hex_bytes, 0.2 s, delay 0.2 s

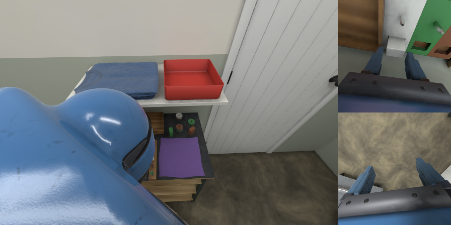R 627 783 -89, 0 100 0, -62 0 78, 94. L -259 703 685, -1 95 30, -100 0 -4, 50. Head 52 46. Camera 776, 0 72 70, 100 0 0

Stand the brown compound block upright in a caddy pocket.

80080080080080080000085071979E7EE7FD7C86EA800800
